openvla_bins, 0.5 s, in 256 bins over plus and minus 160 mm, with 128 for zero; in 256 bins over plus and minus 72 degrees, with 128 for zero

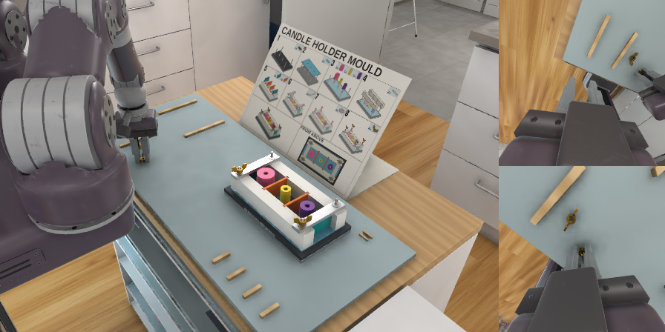R -268 -24 1123, 0 79 61, 99 -8 10, 13. L -416 -172 1145, 1 80 60, 78 38 -51, 26. Base. Camera 687, 0 -80 -61

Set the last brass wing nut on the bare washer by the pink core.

149 107 98 127 127 127 19 167 154 130 128 128 128 57 128 128 128
